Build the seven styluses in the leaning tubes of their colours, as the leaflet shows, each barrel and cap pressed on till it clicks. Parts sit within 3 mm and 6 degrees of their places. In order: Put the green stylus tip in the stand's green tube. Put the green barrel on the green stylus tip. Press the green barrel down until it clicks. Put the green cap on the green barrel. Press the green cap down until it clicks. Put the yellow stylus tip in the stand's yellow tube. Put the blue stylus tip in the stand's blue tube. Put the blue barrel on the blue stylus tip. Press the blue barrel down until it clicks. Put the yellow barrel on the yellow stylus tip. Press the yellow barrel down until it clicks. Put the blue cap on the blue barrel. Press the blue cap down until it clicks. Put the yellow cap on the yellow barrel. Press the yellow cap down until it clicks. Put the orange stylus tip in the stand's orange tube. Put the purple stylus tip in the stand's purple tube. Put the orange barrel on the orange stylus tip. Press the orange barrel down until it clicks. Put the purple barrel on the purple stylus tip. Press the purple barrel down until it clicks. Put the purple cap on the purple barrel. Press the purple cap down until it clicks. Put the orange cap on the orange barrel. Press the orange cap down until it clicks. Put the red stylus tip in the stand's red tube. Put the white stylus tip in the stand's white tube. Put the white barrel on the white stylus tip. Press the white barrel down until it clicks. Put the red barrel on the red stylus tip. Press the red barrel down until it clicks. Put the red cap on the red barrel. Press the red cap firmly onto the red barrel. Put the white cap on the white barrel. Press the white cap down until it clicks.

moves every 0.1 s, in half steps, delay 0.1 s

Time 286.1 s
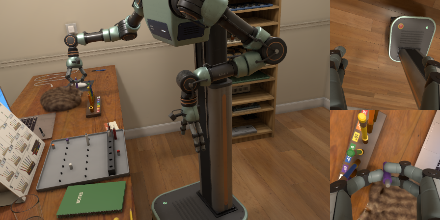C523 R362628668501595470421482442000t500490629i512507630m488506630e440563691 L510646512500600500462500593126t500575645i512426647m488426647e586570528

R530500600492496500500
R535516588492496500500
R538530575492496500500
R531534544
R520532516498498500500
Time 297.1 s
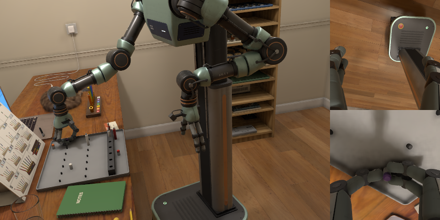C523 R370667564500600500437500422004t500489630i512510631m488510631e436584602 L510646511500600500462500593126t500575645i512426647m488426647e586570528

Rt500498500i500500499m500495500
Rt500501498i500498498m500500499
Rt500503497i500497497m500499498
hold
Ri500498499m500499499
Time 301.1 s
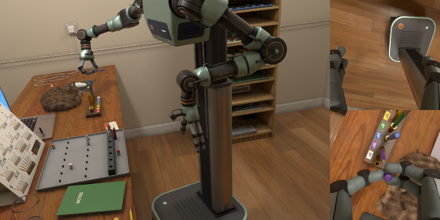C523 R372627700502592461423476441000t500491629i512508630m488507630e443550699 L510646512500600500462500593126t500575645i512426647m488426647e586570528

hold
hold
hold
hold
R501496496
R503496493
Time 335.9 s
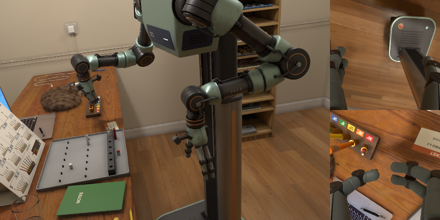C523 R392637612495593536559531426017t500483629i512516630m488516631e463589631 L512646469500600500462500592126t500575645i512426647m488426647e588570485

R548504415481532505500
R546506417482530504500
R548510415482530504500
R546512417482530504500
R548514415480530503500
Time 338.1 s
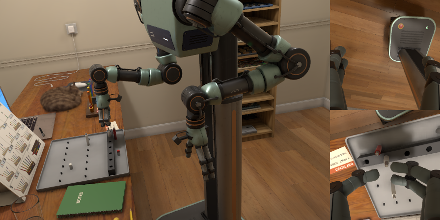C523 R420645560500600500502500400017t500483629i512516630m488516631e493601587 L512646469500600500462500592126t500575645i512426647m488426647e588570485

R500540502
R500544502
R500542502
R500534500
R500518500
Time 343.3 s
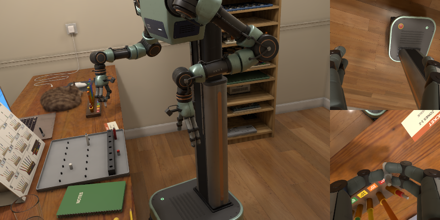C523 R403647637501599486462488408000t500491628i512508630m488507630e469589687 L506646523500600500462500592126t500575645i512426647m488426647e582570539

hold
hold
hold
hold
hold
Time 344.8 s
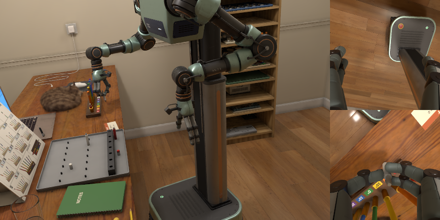C523 R401642648510599487452493412000t500491628i512508630m488507630e460580700 L506646526500600500462500592126t500575645i512426647m488426647e582570542

R475444561504526474500
R470448565504526474500
R467454569505528476500
R464458574505530478500
R461464579504530483500
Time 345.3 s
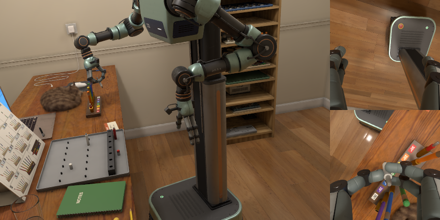C523 R394628665530594485433510427000t500491628i512508630m488507630e445562711 L506646526500600500462500592126t500575645i512426647m488426647e582570542

R458470582503532487500
R455476587502534491500
R455484589501536496500
R456492591500536500500
R457498588497536503500
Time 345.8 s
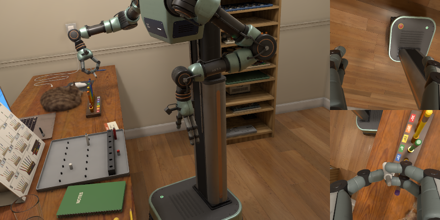C523 R382620688535591476415520451000t500491628i512508630m488507630e439554712 L506646526500600500462500592126t500575645i512426647m488426647e582570542

R460510581494532508500
R463522579494532510500
R475542559494530510500
R486558534492528510500
R495572503491528512500
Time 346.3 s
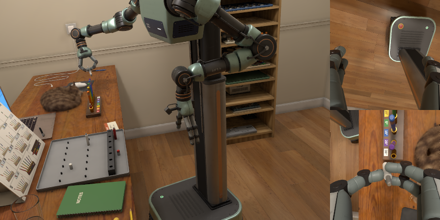C523 R371625709521590461403513478000t500491628i512508630m488507630e433556708 L506646526500600500462500592126t500575645i512426647m488426647e582570542

R502574481491526512500
R507558476492520508500
R506538480493514506500
R502520489
hold
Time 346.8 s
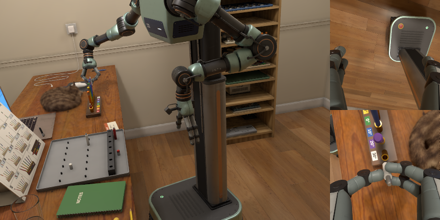C523 R371642706505587451400504498000t500491628i512508630m488507630e436562706 L506646526500600500462500592126t500575645i512426647m488426647e582570542

hold
R501496498
hold
hold
R502498500500502500500
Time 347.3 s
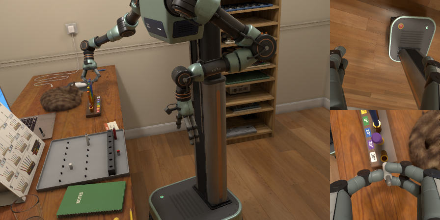C523 R371643706504587451400504499000t500491628i512508630m488507630e436563706 L506646526500600500462500592126t500575645i512426647m488426647e582570542

hold
R501500496
R503504493501500504500
R505512488
R505516486503502503500
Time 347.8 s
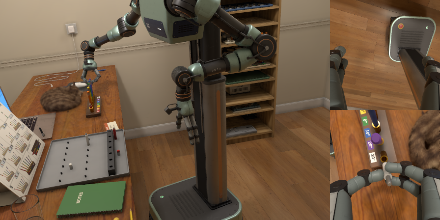C523 R371643705503587451400503500000t500491628i512508630m488507630e437563706 L506646526500600500462500592126t500575645i512426647m488426647e582570542

R504522483
R504524483
R504526483
R504528483
R504526483500500502500
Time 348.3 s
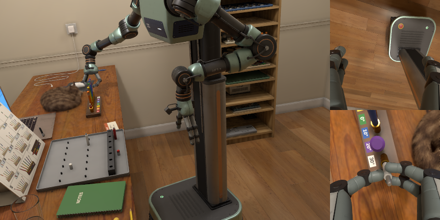C523 R372650701501588452400502501000t500491628i512508630m488507630e439566705 L506646526500600500462500592126t500575645i512426647m488426647e582570542

R504522483
R504514489t500502499
Rt500498500i500502500m500502500
Rt500494501i500506500m500507500
Rt500492502i500508501m500509501
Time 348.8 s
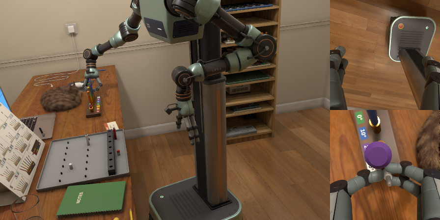C523 R372655698500588452400501501000t500490628i512508630m488507630e439569702 L506646526500600500462500592126t500575645i512426647m488426647e582570542

Rt500493501i500508501m500509501
Rt500497500
Rt500499500i500502500m500503500
Rm500501500
Rm500499500
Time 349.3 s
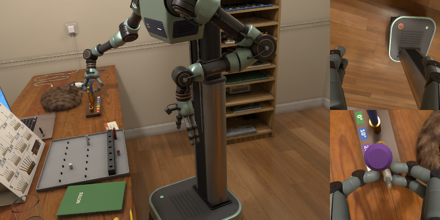C523 R372655698500588452400501501016t500483630i512516631m488516631e439569702 L506646526500600500462500592126t500575645i512426647m488426647e582570542

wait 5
R501496498
hold
hold
hold
R502482508
R500464518
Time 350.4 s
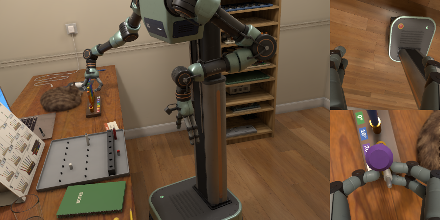C523 R372655698500588452400501501016t500483630i512516631m488516631e440569703 L506646526500600500462500592126t500575645i512426647m488426647e582570542

R499438529502500500500
R495420532504500499500
R482412519506500499500
R469418491506502499500
R460430454508502500500
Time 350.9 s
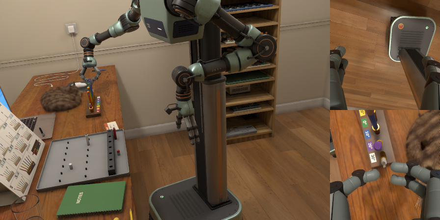C523 R369636705501589455400502501016t500483630i512516631m488516631e441558711 L506646526500600500462500592126t500575645i512426647m488426647e582570542

R459450423508502500500
R463470406510500500500
R469484396510500500500
R475492393510502500500
R480496390510502500500
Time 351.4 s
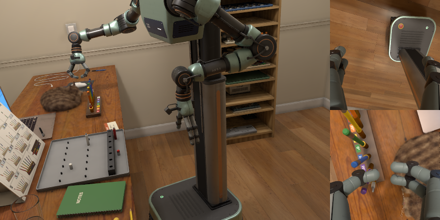C523 R359627682501593463400502502016t500483630i512516631m488516631e438559709 L506646526500600500462500592126t500575645i512426647m488426647e582570542

R483502387512502499500
R486506388513502501500
R490508389511502502500
R494510388510502500500
R497512390512502499500
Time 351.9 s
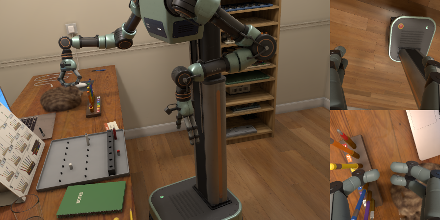C523 R355629653500596473400501504016t500483630i512516631m488516631e433576691 L506646526500600500462500592126t500575645i512426647m488426647e582570542

R498514389513500501500
R502514388513500501500
R505516390512502499500
R507518389512502499500
R509518391513502501500
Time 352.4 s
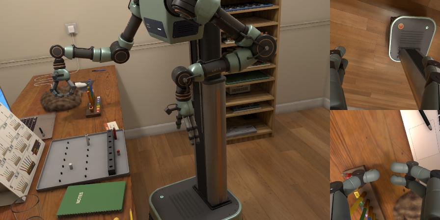C523 R355633623501599484400502506016t500483630i512516631m488516631e429588660 L506646526500600500462500592126t500575645i512426647m488426647e582570542

R512518392511502502500
R514520394511502502500
R518520395510502500500
R523520396510500500500
R526522399509500502500
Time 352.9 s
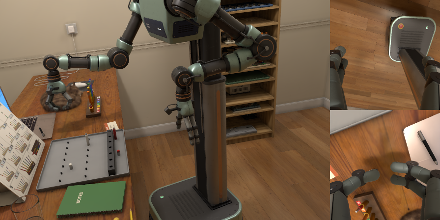C523 R359639594501600494400501508016t500483630i512516631m488516631e431589631 L506646525500600500462500592126t500575645i512426647m488426647e582570542

R527522407509502502500
R526520434506502501500
R519518459504500501500
R510510483
hold
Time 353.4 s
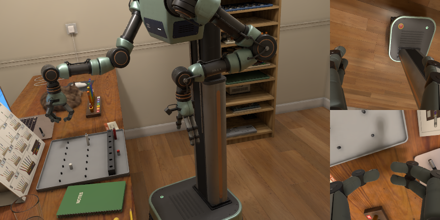C523 R365645575500600501400500508016t500483630i512516631m488516631e434585614 L506646525500600500462500592126t500575645i512426647m488426647e582570542

hold
hold
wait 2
R501500504
hold
hold
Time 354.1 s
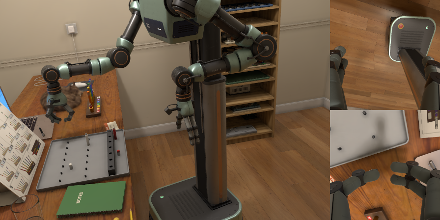C523 R365645575500600500400500508016t500483630i512516631m488516631e434585614 L506646525500600500462500592126t500575645i512426647m488426647e582570542

R500498502
hold
hold
B497502502
B487510508
B474519515
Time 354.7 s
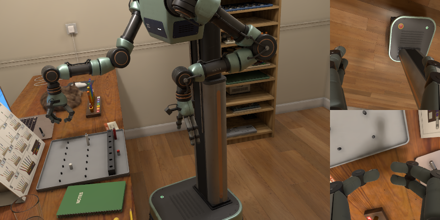C523 R365646575500600500400500508016t500483630i512516631m488516631e435585613 L507646525500600500461500592126t500575645i512426647m488426647e582570542

B464526520
B459530523
B460529523
B468524519
B479516513
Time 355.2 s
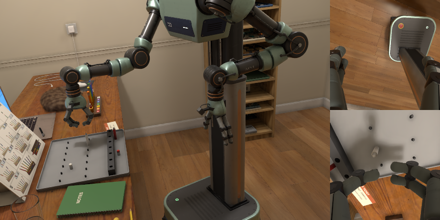C523 R393644558499600500400499500016t500483630i512516631m488516631e456585603 L538646520499600500454499589126t500575645i512426647m488426647e609570543

B492506506
hold
hold
hold
hold
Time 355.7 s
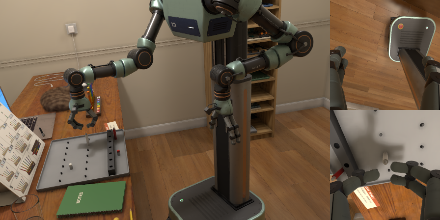C523 R396646555500600500400500498016t500483630i512516631m488516631e462585600 L541646519500600500453500588126t500575645i512426647m488426647e616570544

hold
hold
hold
hold
hold
